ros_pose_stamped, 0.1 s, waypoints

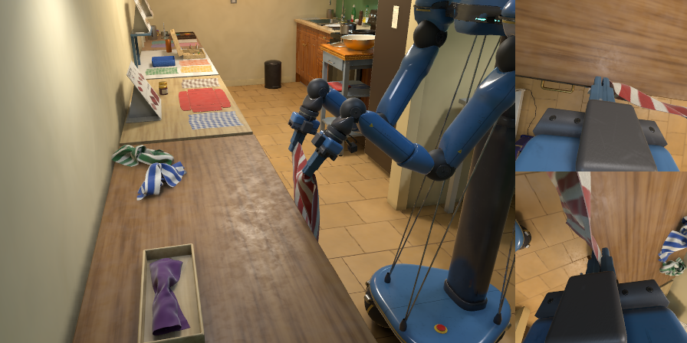R 604 -139 967, 37 -1 -93, 93 0 37, 6. L 625 93 984, 59 0 -81, 0 -100 0, 2. Base. Camera 1010 1229 1540, -18 -89 -42, -98 20 -2
right_pose: {position: {x: 0.6041, y: -0.1387, z: 0.9668}, orientation: {x: 0.696, y: 0.693, z: 0.130, w: 0.135}}
right_gripper: {position: 0.0062}
left_pose: {position: {x: 0.6249, y: 0.0925, z: 0.9844}, orientation: {x: 0.951, y: -0.001, z: 0.308, w: 0.001}}
left_gripper: {position: 0.0024}
base: {forward: 0.0000, left: 0.0000, turn_left: 0.000}

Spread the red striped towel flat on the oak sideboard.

right_pose: {position: {x: 0.6390, y: -0.1392, z: 0.8863}, orientation: {x: 0.707, y: 0.703, z: 0.052, w: 0.054}}
right_gripper: {position: 0.0000}
left_pose: {position: {x: 0.6675, y: 0.0942, z: 0.8996}, orientation: {x: 0.969, y: -0.001, z: 0.249, w: 0.001}}
left_gripper: {position: 0.0000}
base: {forward: 0.0007, left: -0.0002, turn_left: 0.000}
